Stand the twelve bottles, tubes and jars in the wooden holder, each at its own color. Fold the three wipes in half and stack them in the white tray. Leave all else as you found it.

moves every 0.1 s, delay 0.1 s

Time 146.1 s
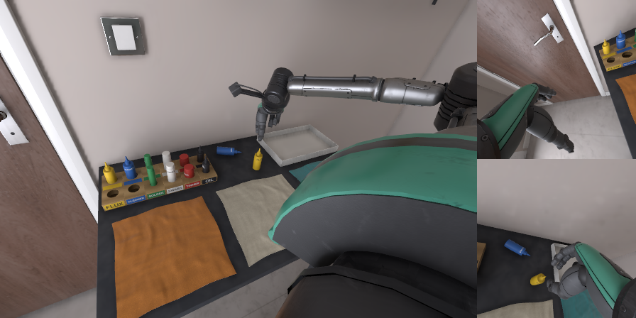C539 R525595396500600499508501600029t515525624i524569625m506569625r490540566l479539560e587525318 L409582281499600501576501435096t515512623i521394624m504394625r487393622l472396602e394558189 E450535

R501532500
R500526499
R500517499
R500508500
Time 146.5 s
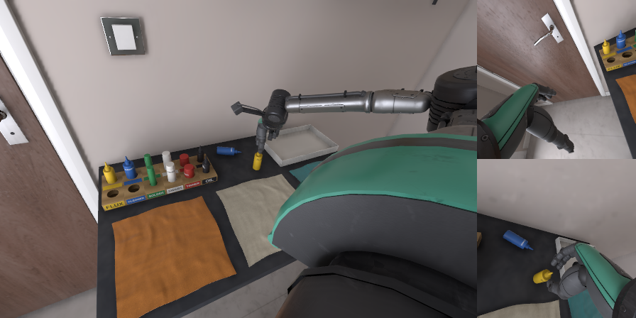C539 R525607396500600499508501600029t515525624i524569625m506569625r490540566l479539560e585528320 L409582281499600501576501435096t515512623i521394624m504394625r487393622l472396602e394558189 E450535

R500503500
hold
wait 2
R500501500t500495500i500505500m500504500
R499502500501499500500m500505500
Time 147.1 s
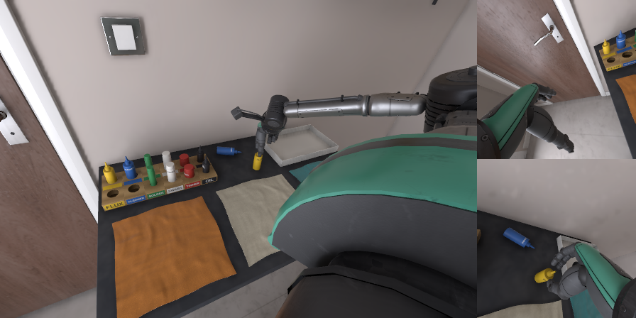C539 R525609396500600499508501600029t515525624i524569625m506569625r490540566l479539560e585528321 L409582281499600501576501435096t515512623i521394624m504394625r487393622l472396602e394558189 E450535

R499504500m500504500
R499506500
R500508500
R500508500
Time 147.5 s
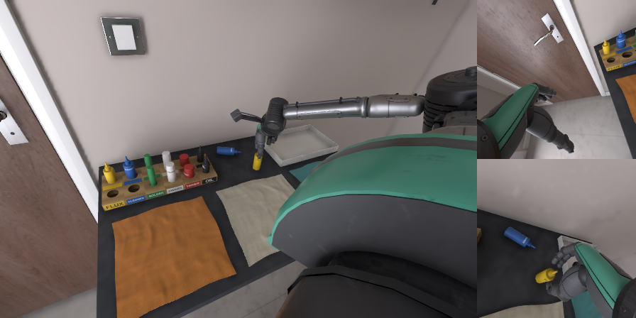C539 R525611396500600500507500600039t515521624i524574625m506574625r490540566l479539560e584529321 L409582281499600501576501435096t515512623i521394624m504394625r487393622l472396602e394558189 E450535

R500508500
R500508500
R500507500
R500507500
